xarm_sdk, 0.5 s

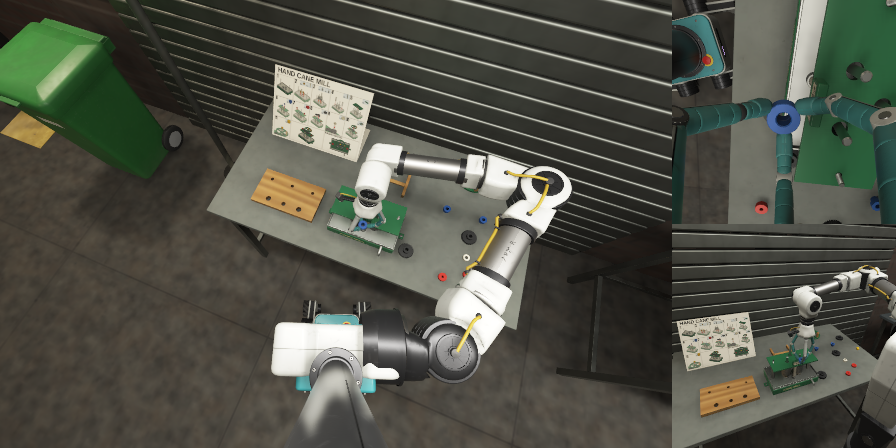R 393 -82 219, 1 1 -100, 74 -67 0, 24, tips 0 -18 199, 15 9 199, -16 10 199. Base. Camera 33 -6 1149, 36 1 -93, 3 -100 0
arm.set_servo_cartesian([393.0, -81.8, 218.8, -180.0, -0.5, 47.6])
arm.set_gripper_position(116)
arm.move_thumb(0.0, -18.3, 198.8)
arm.move_index(15.2, 8.7, 199.4)
arm.move_middle(-16.4, 9.9, 199.0)
base.move(0.0, 0.0, 0.0)

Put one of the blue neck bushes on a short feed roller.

arm.set_servo_cartesian([475.2, -82.5, 225.5, -180.0, -0.4, 42.3])
arm.set_gripper_position(44)
arm.move_thumb(0.0, -5.7, 195.1)
arm.move_index(-1.8, -2.3, 192.4)
arm.move_middle(0.3, 0.6, 193.0)
base.move(-0.1, -0.2, 0.0)
